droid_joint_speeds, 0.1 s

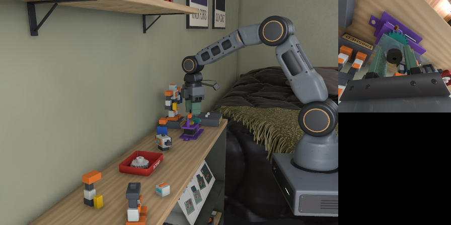R joints 28 22 94 -1 63 124, 495 -245 100, 0 0 -100, -48 88 0, 37. Torso joints 428. Camera 461 999 414, 10 -96 -25, -99 -10 -2

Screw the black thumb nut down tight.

[-0.01, -0.01, 0.02, 0.00, 0.01, -2.00, 0.61, 0.000]
